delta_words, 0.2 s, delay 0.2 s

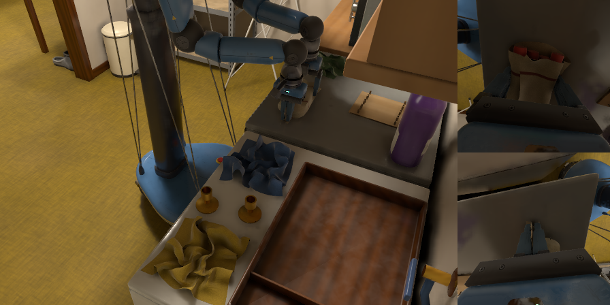R 190 742 1002, 1 100 0, -89 1 46, 7. L 265 740 1162, 0 100 0, 91 0 -41, 84. Base. Camera 1610, 0 67 74, 100 0 0

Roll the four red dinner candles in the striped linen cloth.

R right 1 up 5 tipaway 0 close 3 L up 4 tipaway 0 close 4 B500500500
